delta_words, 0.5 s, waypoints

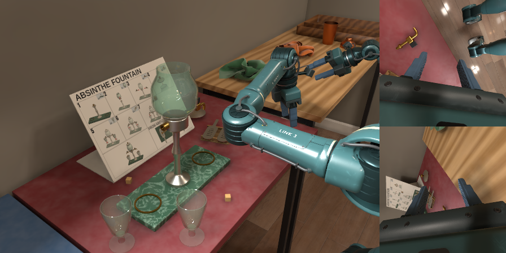R 480 517 1283, -76 54 37, 65 70 29, 62. L 314 554 988, 21 98 3, 13 0 -99, 62. Base. Camera 709, -1 51 86, 100 1 0

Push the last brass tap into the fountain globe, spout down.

R right 0 tipaway 0 L right 1 down 60 away 62 tipaway 7 cw 30 tipleft 20 B500500500
